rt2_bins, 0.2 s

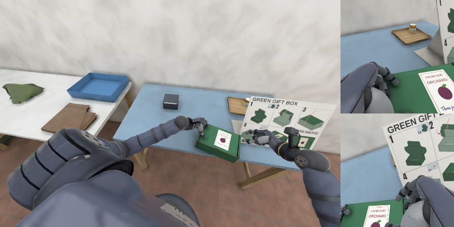R 576 -102 174, -1 74 -67, 99 -11 -13, 29, tips 15 17 124, 15 77 125, 7 44 75, -10 41 66, -21 39 60. L 549 86 92, 14 -59 -79, -98 -20 -3, 37, tips 16 -11 124, 16 -82 125, 6 -43 74, -10 -40 66, -21 -39 60. Base. Head 35 48. Camera 112 44 674, 55 38 -74, 57 -82 0

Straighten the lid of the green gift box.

0 128 128 128 128 128 128 178 128 128 128 128 128 128 128 128 128 128 128 128 128 128 128 132 139 128 127 127 135 159 128 128 128 127 127 128 128 128 128 128 128 128 128 128 128 128 128 128 128 128
